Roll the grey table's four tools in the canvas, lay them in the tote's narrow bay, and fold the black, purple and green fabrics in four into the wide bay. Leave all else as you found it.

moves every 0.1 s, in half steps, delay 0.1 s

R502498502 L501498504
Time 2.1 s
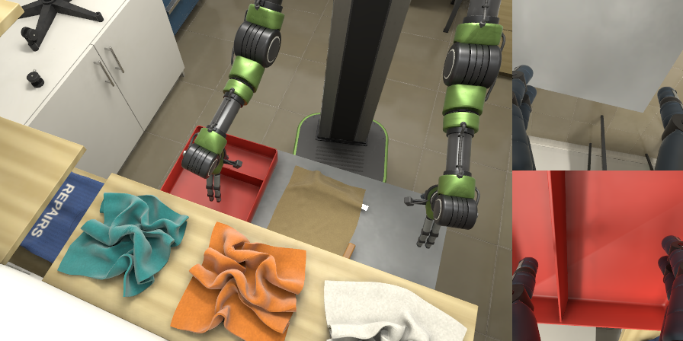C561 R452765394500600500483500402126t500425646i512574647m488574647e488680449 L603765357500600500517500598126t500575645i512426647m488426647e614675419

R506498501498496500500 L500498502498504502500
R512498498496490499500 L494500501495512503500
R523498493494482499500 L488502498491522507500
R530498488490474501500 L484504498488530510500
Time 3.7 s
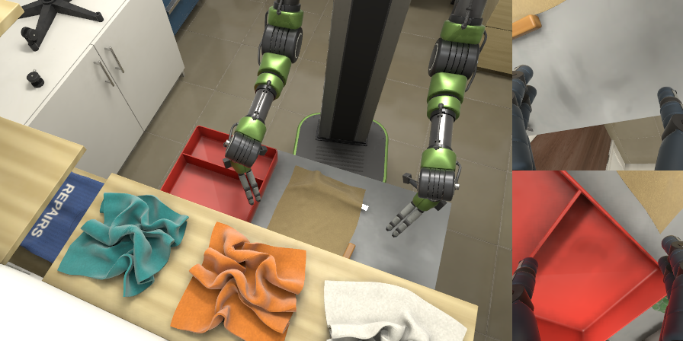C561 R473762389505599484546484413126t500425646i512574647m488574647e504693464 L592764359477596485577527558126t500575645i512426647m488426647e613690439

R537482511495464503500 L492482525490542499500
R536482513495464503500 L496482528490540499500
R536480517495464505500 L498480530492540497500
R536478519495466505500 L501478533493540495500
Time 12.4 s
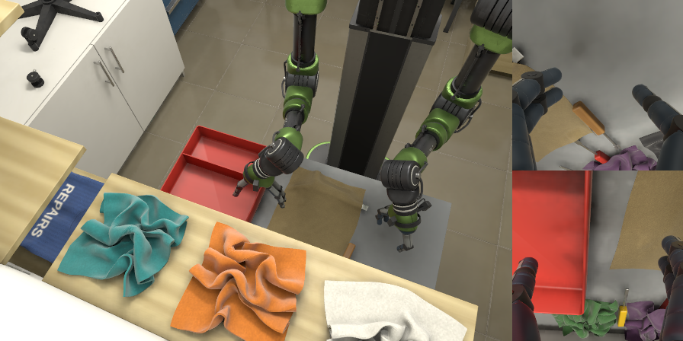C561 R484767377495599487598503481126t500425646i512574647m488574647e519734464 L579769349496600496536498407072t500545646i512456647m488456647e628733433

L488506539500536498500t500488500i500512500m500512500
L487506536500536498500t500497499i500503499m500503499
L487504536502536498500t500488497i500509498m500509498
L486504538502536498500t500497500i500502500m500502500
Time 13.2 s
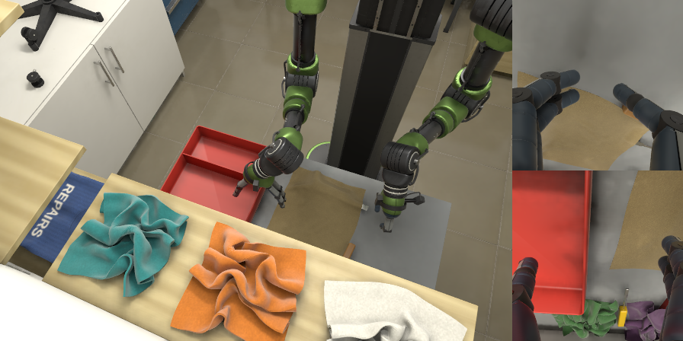C561 R484767377495599487598503481126t500425646i512574647m488574647e519734463 L575771362498600498492498400033t500525644i512474646m488474646e637731440

L489508537502536498500
L489508537502536498500i500499500m500499500
L487510536502536498500
L489514535500536498500
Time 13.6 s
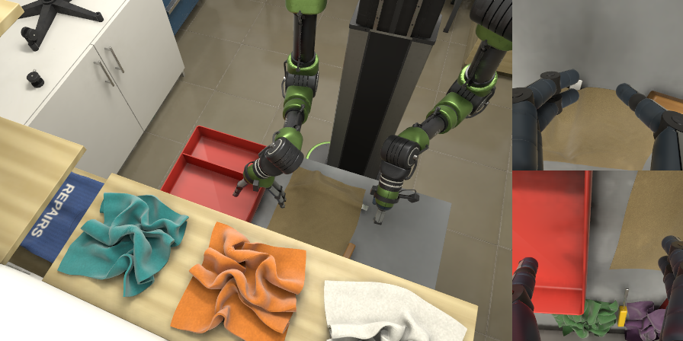C561 R484767377495599487598503481126t500425646i512574647m488574647e519734463 L572772368499600500470499405039t500529645i512473647m488473647e641730443

L489518533500536500500
L489526531500536500500
L492530527500534500500
L493528521500528500500
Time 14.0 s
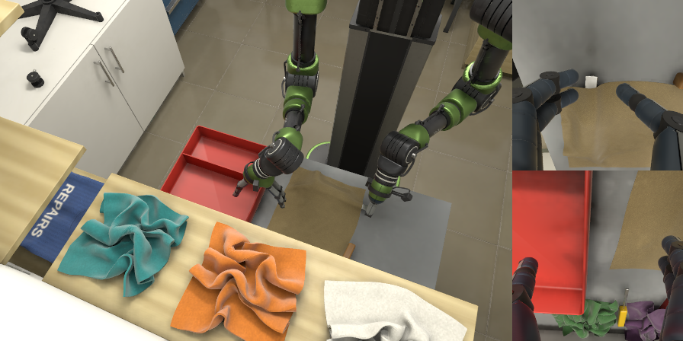C561 R484767377495599487598503481126t500425646i512574647m488574647e519734463 L570775374500600500450500414040t500529645i512472647m488472647e645729445

L496522516500522502500
L499514510
hold
L500500502500502500500
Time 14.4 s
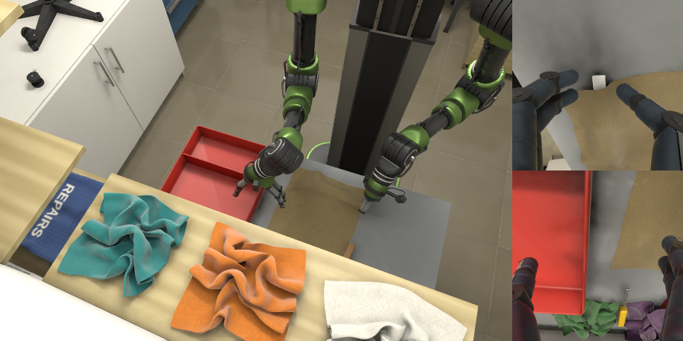C561 R484767377495599487598503481126t500425646i512574647m488574647e519734463 L569780377500600500437500422040t500529645i512472647m488472647e647728446

hold
hold
L500506500
L500512500
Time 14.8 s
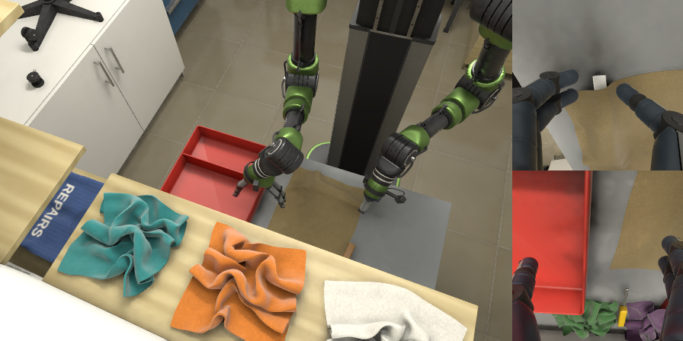C561 R484767377495599487598503481126t500425646i512574647m488574647e519734463 L569780377500600500437500423040t500529645i512472647m488472647e647728446

L500520500
L500526502
L500530500
L498530500
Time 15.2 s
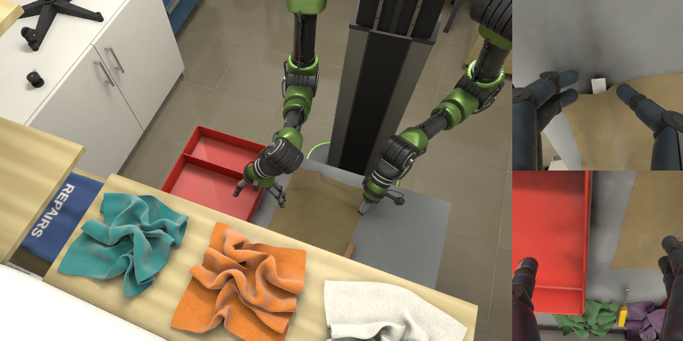C561 R484767377495599487598503481126t500425646i512574647m488574647e519734463 L569783377500600500437500423040t500529645i512472647m488472647e646728446

L498524500
L498518502
hold
hold
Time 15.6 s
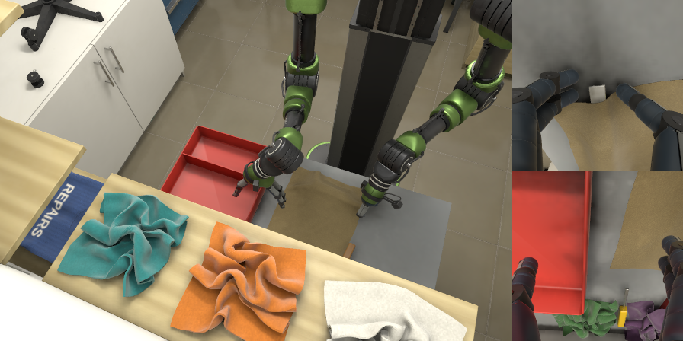C561 R484767377495599487598503481126t500425646i512574647m488574647e519734463 L569788376500600500437500423040t500529645i512472647m488472647e646728446

hold
Lt500496500i500504500m500504500
Li500505500m500505500
Lt500495500i500505500m500505500
Lt500496500i500505500m500505500
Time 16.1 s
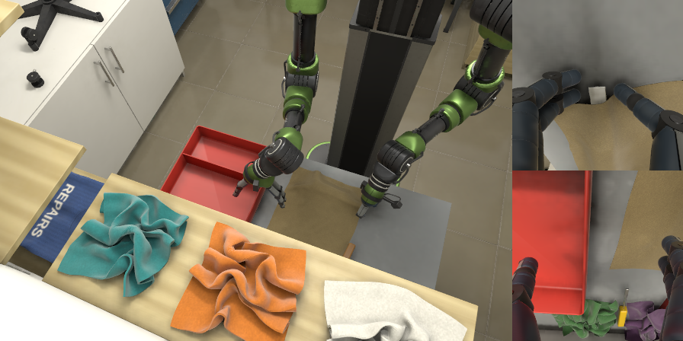C561 R484767377495599487598503481126t500425646i512574647m488574647e519734463 L569788377500600500437500423033t500526645i512475647m488475647e646728445

Lt500496500i500505500m500505500
Lt500496500i500505500m500505500
Lt500496500i500505500m500505500
Lt500496500i500505500m500505500
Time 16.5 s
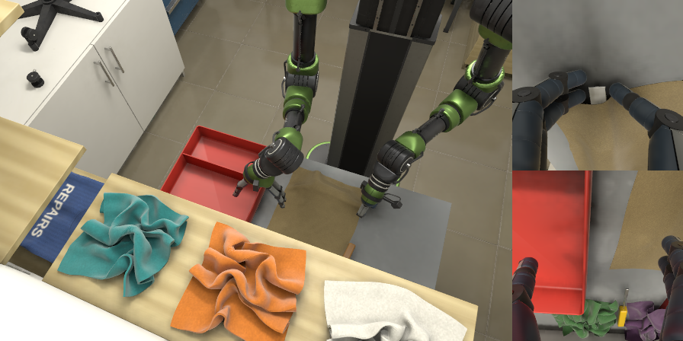C561 R484767377495599487598503481126t500425646i512574647m488574647e519734463 L569788377500600500437500423023t500521645i512481647m488481647e646728445

Lt500496500i500505500m500505500
Lt500496500i500505500m500505500
Lt500496500i500505500m500505500
Lt500499500i500501500m500501500
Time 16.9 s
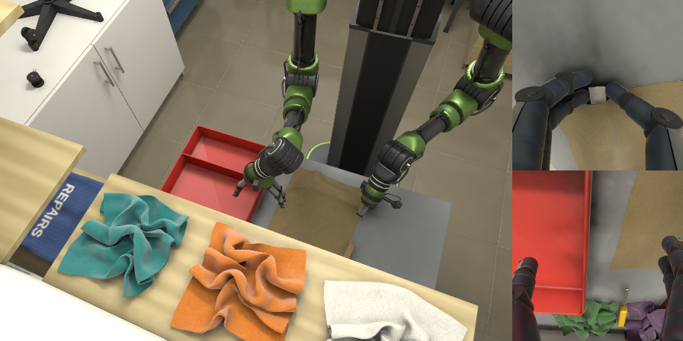C561 R484767377495599487598503481126t500425646i512574647m488574647e519734463 L569788377500600500437500423014t500517645i512486647m488485647e646728445

Lt500495498i500503498m500505498
Lt500491496i500506497m500508496
L502500500t500488494i500508496m500511495
Lt500490496
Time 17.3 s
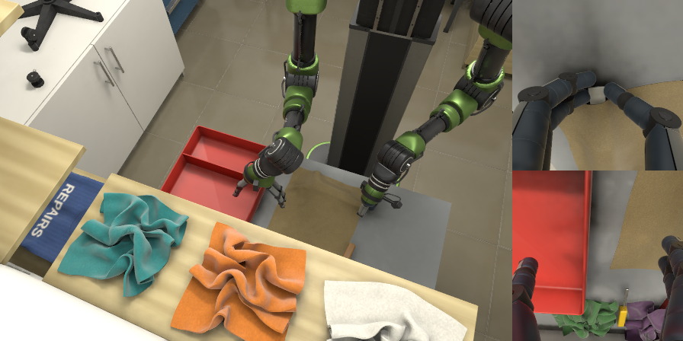C561 R484767377495599487598503481126t500425646i512574647m488574647e519734463 L569788377500600500437500423009t500514644i512491645m488485647e646728445

Li500504499m500513496
Lm500514495
hold
hold
hold
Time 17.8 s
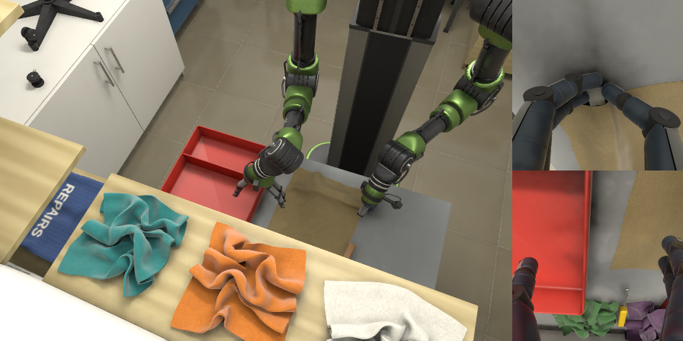C561 R484767377495599487598503481126t500425646i512574647m488574647e519734463 L569788376500600500437500423005t500513644i512496643m488485647e646728446

hold
hold
L500498500
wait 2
L500500502
hold
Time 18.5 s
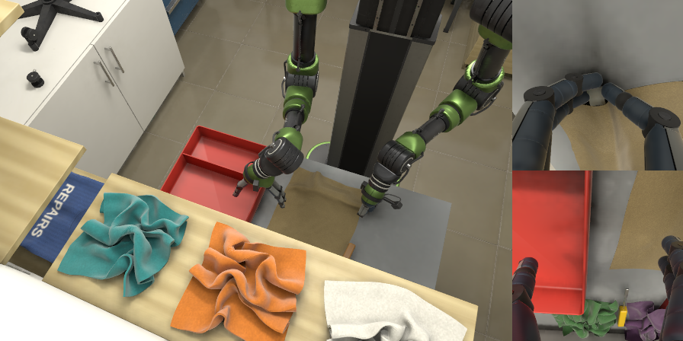C561 R484767377495599487598503481126t500425646i512574647m488574647e519734463 L569788376500600500437500423005t500513644i512496643m488485647e646728446

Lt500493498m500515494
L504498501500498500500
L512498502
L522498501500494498500
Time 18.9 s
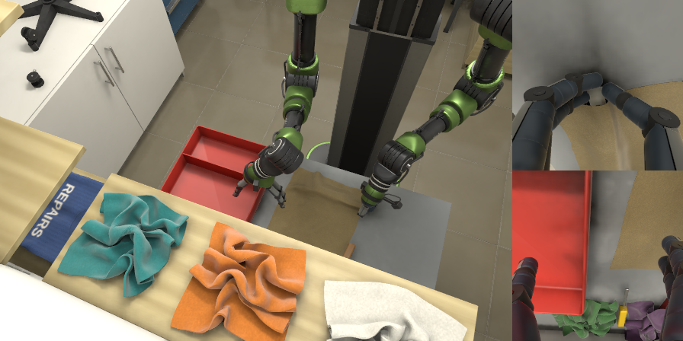C561 R484767377495599487598503481126t500425646i512574647m488574647e519734463 L569788376500600500437500422005t500513644i512496643m488485647e646728446

L532500503500492498500
L538498502498490498500
L540498502498490498500
L542498502499490496500
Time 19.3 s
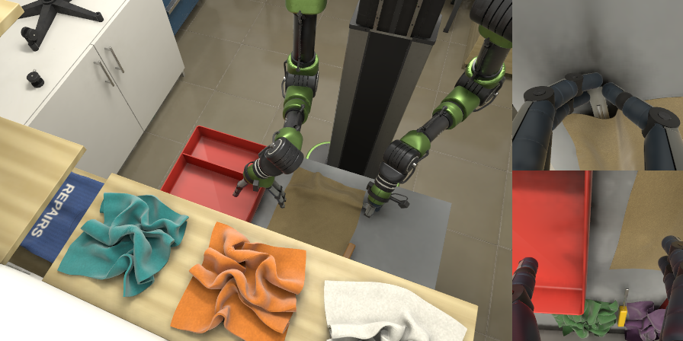C561 R484767377495599487598503481126t500425646i512574647m488574647e519734463 L574788376501600500441500419005t500513644i512496643m488486647e647727448

L540500502499490496500
L540498502499490496500
L540498502499490496500
L542498502499490496500
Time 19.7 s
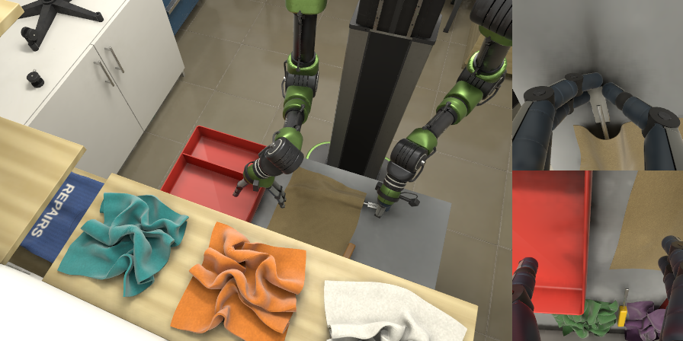C561 R484767377495599487598503481126t500425646i512574647m488574647e519734463 L582788376503600499446501416005t500513644i512496643m488486647e649726453

L542500504499488496500
L542500504498488498500
L540498502498490498500
L542498502499490496500
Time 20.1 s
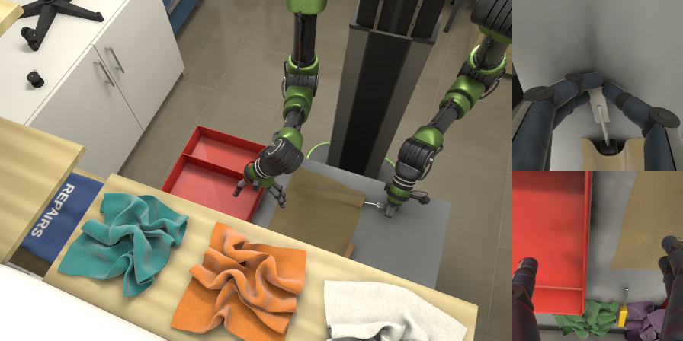C561 R484767377495599487598503481126t500425646i512574647m488574647e519734463 L589788376505600499452502412005t500513644i512496643m488486647e649724458

L540498502499490496500
L540498504499488496500
L540500504499488496500
L540498502499488496500
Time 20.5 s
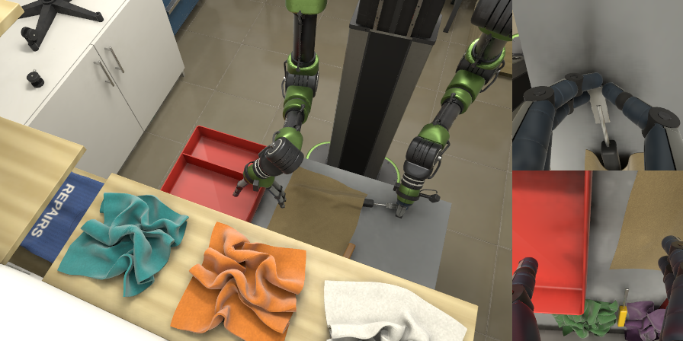C561 R484767377495599487598503481126t500425646i512574647m488574647e519734463 L596788377508600499458502409005t500513644i512496643m488486647e649722463

L540498502499490496500
L538498504498490498500
L530500504498492498500
L520500503498494498500
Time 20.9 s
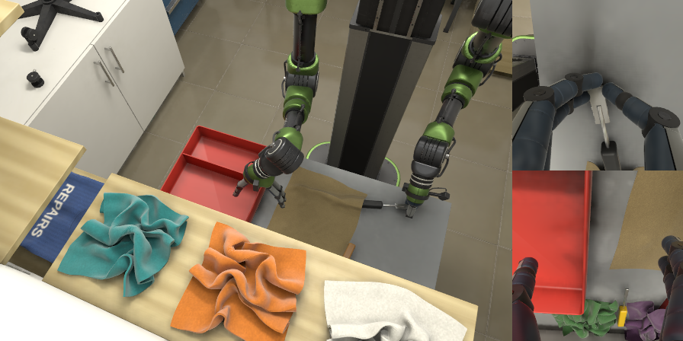C561 R484767377495599487598503481126t500425646i512574647m488574647e519734463 L603788377509600499464502407005t500513644i512496643m488486647e646720468

R500498500
Li500501500m500515494
hold
hold
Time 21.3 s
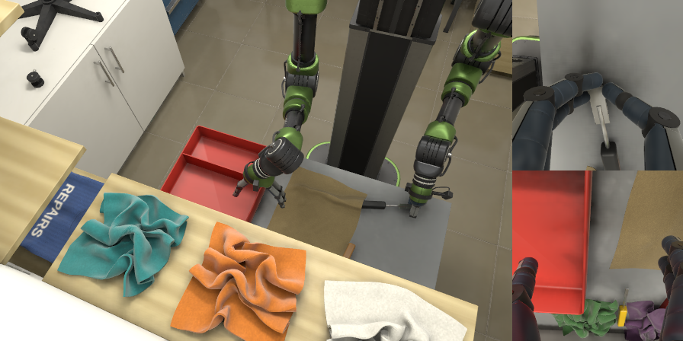C561 R484767377495599487598503481126t500425646i512574647m488574647e519734463 L605788377510599498466502406005t500513644i512497643m488486647e646719469

Lt500494498m500512495
Lt500498500m500504499
Lt500501500i500499500m500499500
Lt500502500i500497500m500498500
Lt500503499i500495500m500497499
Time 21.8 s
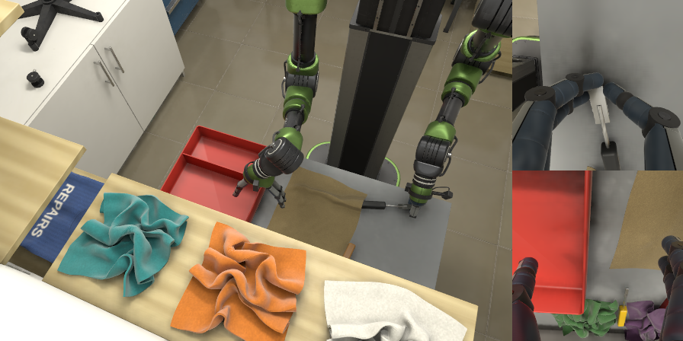C561 R484767377495599487598503481126t500425646i512574647m488574647e518734463 L605788377510599498466502406007t500515645i512497643m488484647e646719469

Lt500504500i500494501m500496500
Lt500513500i500482502m500489499
Lt500511501i500481503m500489500
Lt500509501i500484503
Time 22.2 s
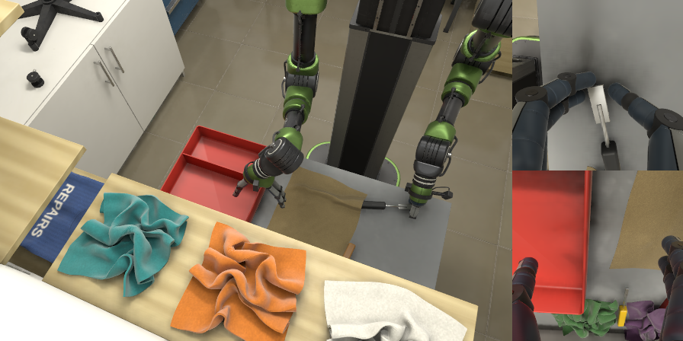C561 R484767377495599487598503481126t500425646i512574647m488574647e518734463 L605788377510599498466502406024t500523645i512486644m488478647e646719469

Li500490501m500496500
Li500495501
Lt500501500
hold
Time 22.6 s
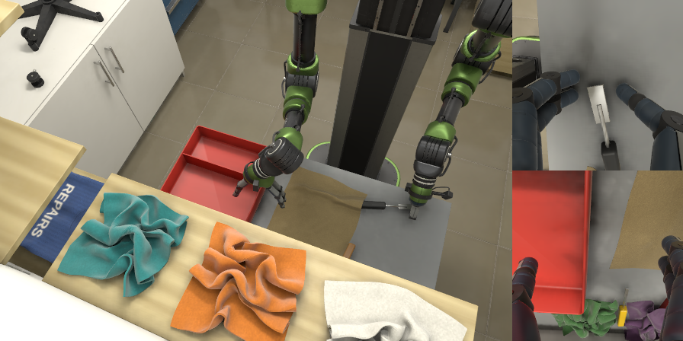C561 R484767377495599487598503481126t500425646i512574647m488574647e518734463 L605788377510599498466502406039t500529646i512473647m488472646e646719469

L490498502499496504500
L475498504499490506500
L459496506501482510500
L446496508500478512500
L440498507500476512500
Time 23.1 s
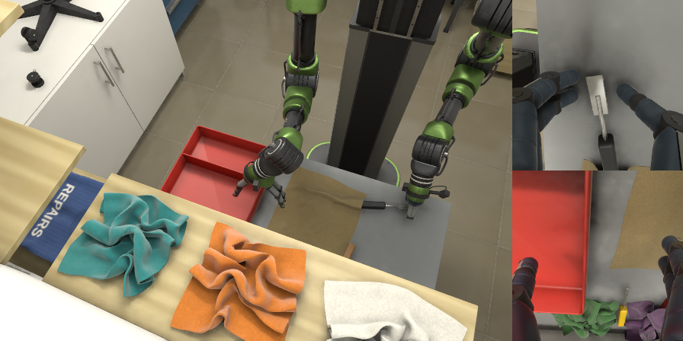C561 R484767377495599487598503481126t500425646i512574647m488574647e518734463 L601788377507600499471501404040t500529646i512472647m488472646e649720467

L438498507501478510500
L436500507501480506500
L437500505501482504500
L437502505502484502500
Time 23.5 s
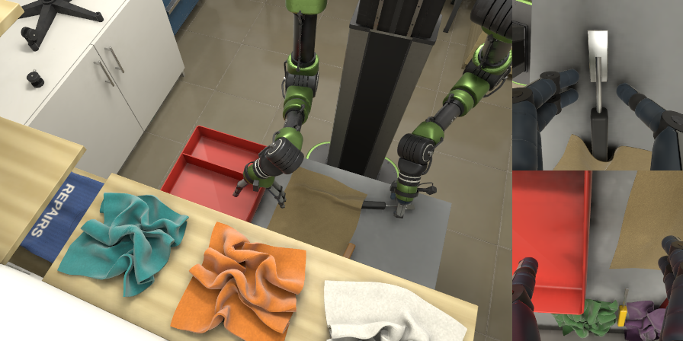C561 R484767377495599487598503481126t500425646i512574647m488574647e518734463 L590787379501600500484500401040t500529646i512472647m488472646e653723457

L437502505500486502500
L447500504500488500500
L461500504500492500500
L479500503
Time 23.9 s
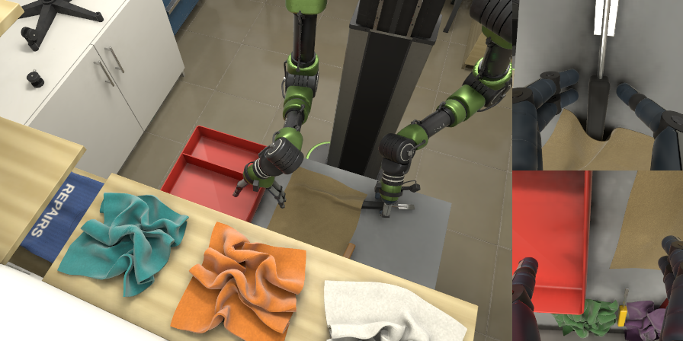C561 R484767377495599487598503481126t500425646i512574647m488574647e518734463 L579788379500600500493500400040t500529646i512472647m488472646e652727446

hold
hold
hold
Lt500495500i500505500m500505500
hold
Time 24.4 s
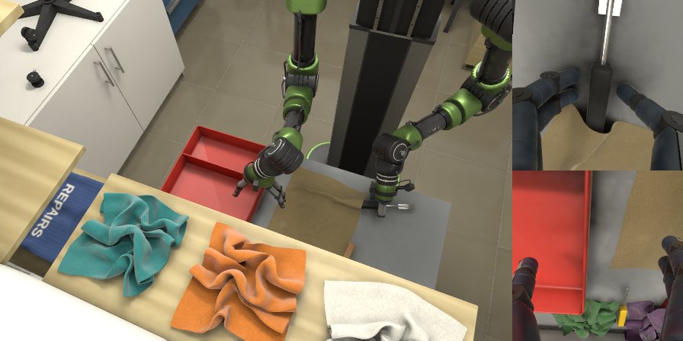C561 R484767377495599487598503481126t500425646i512574647m488574647e518734463 L577788380500600500495500400040t500529646i512472647m488472646e650728443

Lt500495500i500506500
Lt500495500i500506500m500505500
Lt500495500i500505500m500505500
Lt500495500i500506500
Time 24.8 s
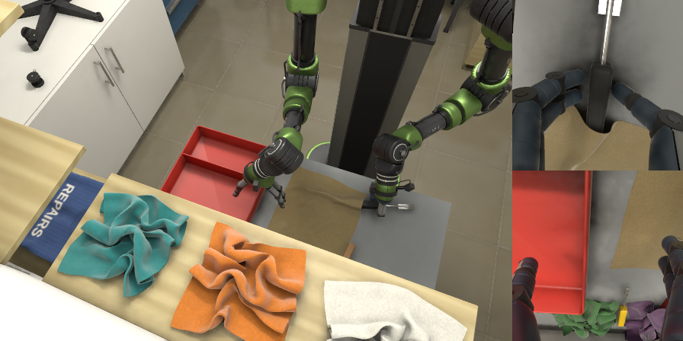C561 R484767377495599487598503481126t500425646i512574647m488574647e518734463 L577788380500600500495500400029t500524646i512478647m488477646e650728443

Lt500495500i500506500m500505500
Lt500495500i500506500m500505500
Lt500500499i500501499
Lt500498499i500503499m500501500
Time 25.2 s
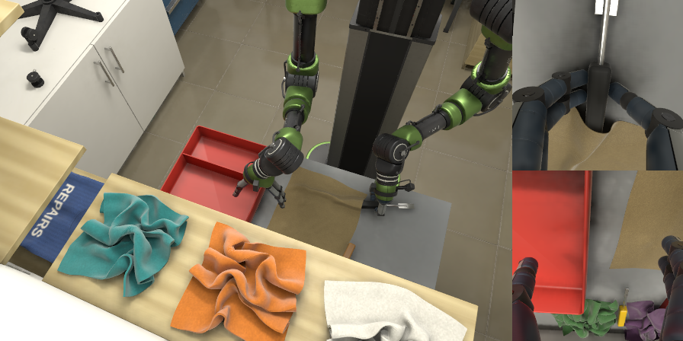C561 R484767377495599487598503481126t500425646i512574647m488574647e518734463 L577788380500600500495500400019t500519646i512483648m488482647e650728443

Lt500490496i500508497m500505498
Lt500482493i500514495m500511496
Lt500477490i500518493m500516494
hold
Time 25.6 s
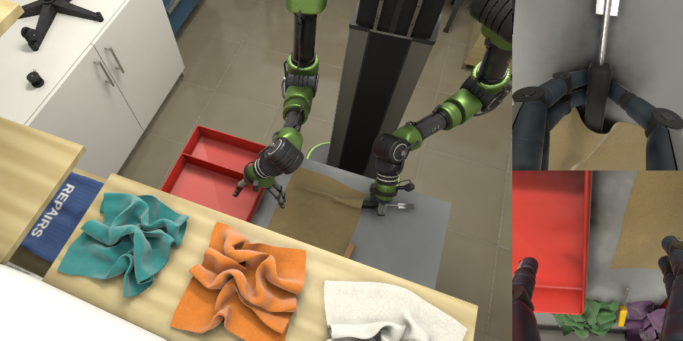C561 R484767377495599487598503481126t500425646i512574647m488574647e518734463 L577788380500600500495500400017t500517645i512484647m488483647e650728443

Lt500480491m500516493
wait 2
L510498501
L522498499
L538498500
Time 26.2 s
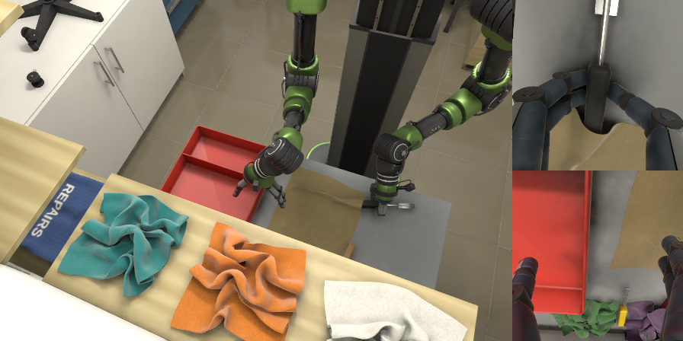C561 R484767377495599487598503481126t500425646i512574647m488574647e518734463 L577788380500600500495500400016t500517645i512484647m488483646e650728444

L549498499
L555498500
L555498500
L544498501
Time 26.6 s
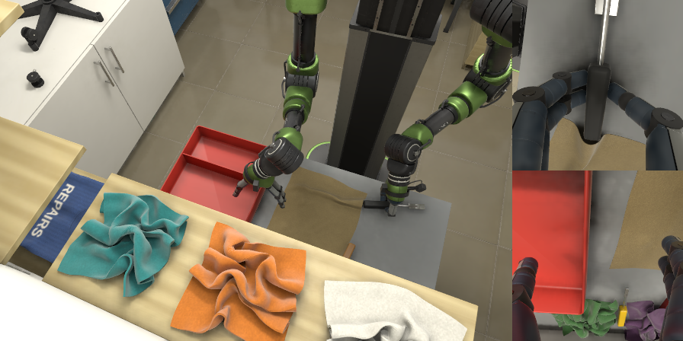C561 R484767377495599487598503481126t500425646i512574647m488574647e518734463 L586788379500600500495500400016t500517645i512484647m488483646e653725450

L535494499
L520478499
L507460497
L482442497500504500500
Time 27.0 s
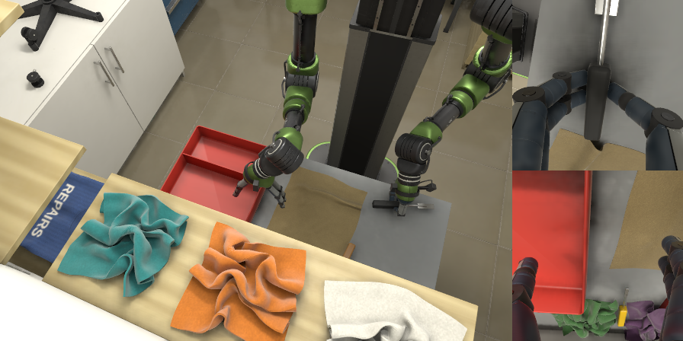C561 R484767377495599487598503481126t500425646i512574647m488574647e518734463 L592786379500600500495500400016t500517645i512484647m488483646e653723456

L458436496500508500500
L430450496500510500500
L412472495500512500500
L399490497500514500500
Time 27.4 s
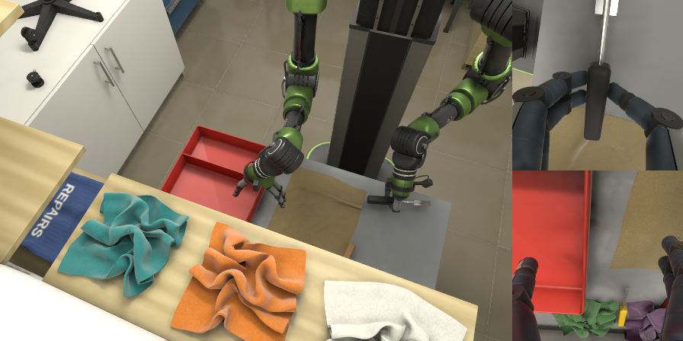C561 R484767377495599487598503481126t500425646i512574647m488574647e518734463 L583776378500600500490500400016t500517645i512484647m488483646e652725452

L395494497500514500500
L395494497500514500500
L395494497500514500500
L397496499502514502500
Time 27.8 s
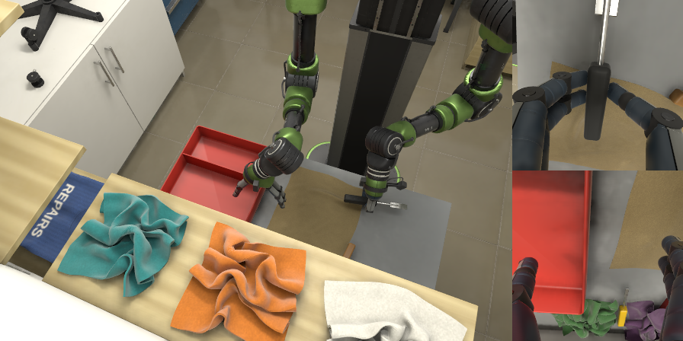C561 R484767377495599487598503481126t500425646i512574647m488574647e518734463 L565775377501600500482500402016t500517645i512484647m488483646e644730438

L397496499502516502500
L397496497500516502500
L397496497500514500500
L397496497500514500500
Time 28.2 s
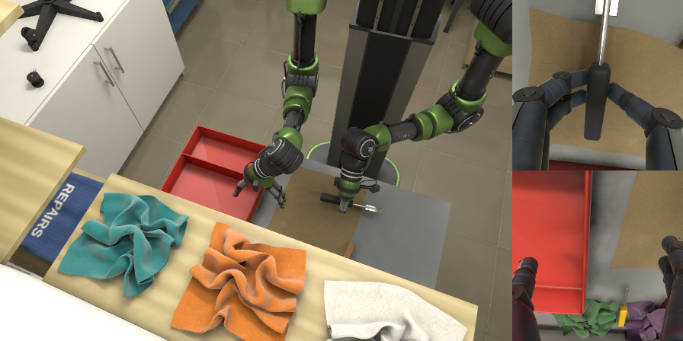C561 R484767377495599487598503481126t500425646i512574647m488574647e519734463 L546775377500600500473500404016t500517645i512484647m488483646e630733430

L401494498500514502500
L417494498500512502500
L439496499500508502500
L465498501t500481492i500519492m500517493
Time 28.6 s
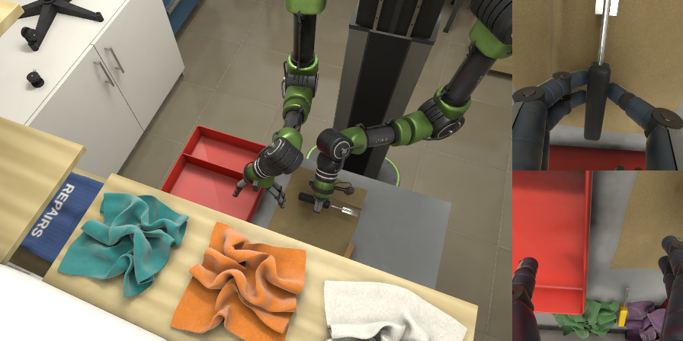C561 R483767377495599487598503481126t500425646i512574647m488574647e519734463 L530775376501600500465500406016t500517645i512484647m488483646e616733423

hold
hold
L502498500
hold
hold
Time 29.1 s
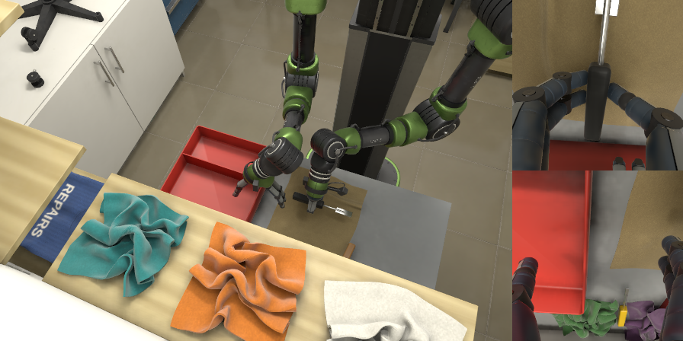C561 R484767377495599487598503481126t500425646i512574647m488574647e519734463 L527774376500600500464500407016t500517645i512484647m488483646e613733422

hold
R493496503498500500500 L502506502
R485492506496502501500 L502514502
R474488510494502501500 L502524502
R468486513494502501500 L502530502
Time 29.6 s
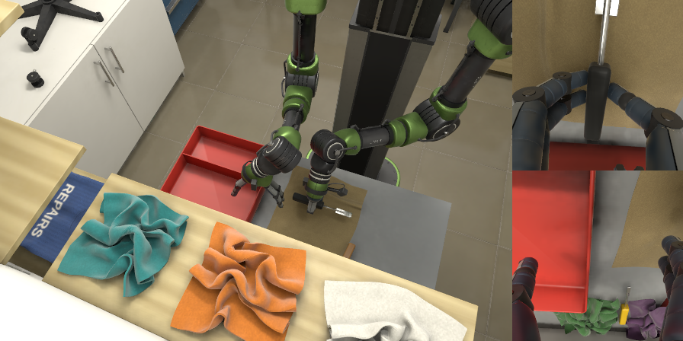C561 R482766377495599486598502481126t500425646i512574647m488574647e519734464 L527776376500600500464500407016t500517645i512484647m488483646e613733422

R463484515492502501500 L502534502
R461484515492504501500 L502536502
R462482513492504501500 L500534500
R464482513492504501500 L500534500
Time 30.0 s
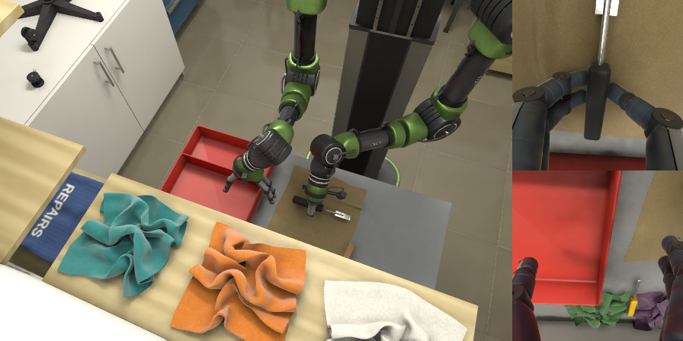C561 R475764380494598481598502479126t500425646i512574647m488574647e519734466 L527782376500600500464500407016t500517645i512484647m488483646e614733423

R470486510492502501500 L500528500
R476490509494502501500 L502522502t500486495i500514495m500513495
Lt500495499i500505499m500505499
R495496503 Lt500501500i500499500m500499500
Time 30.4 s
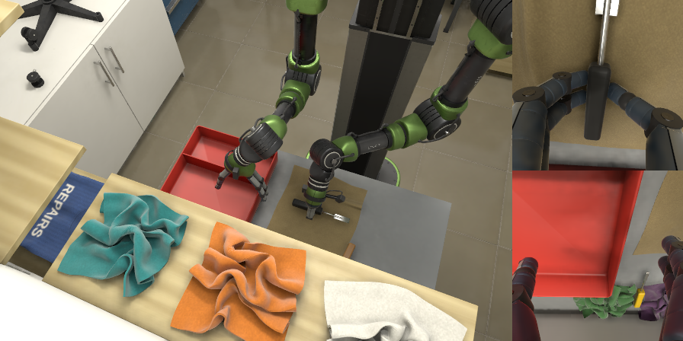C561 R470761381494597477597501477126t500425646i512574647m488574647e520734467 L526787376500600500464500407016t500517645i512484647m488483646e614733423

Lt500502500i500498500m500498500
Lt500503500i500497500m500497500
Lt500503500i500496500m500496500
Lt500508500i500492500m500493500
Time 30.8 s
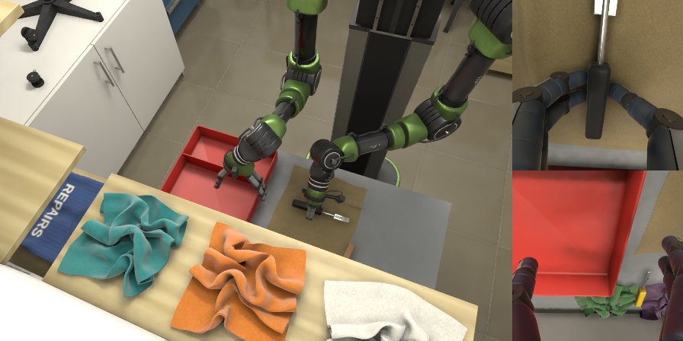C561 R469761381493597477597501477126t500425646i512574647m488574647e520734467 L526788376500600500464500407022t500520645i512481647m488481647e614733423

Lt500506500
hold
Li500498499
hold
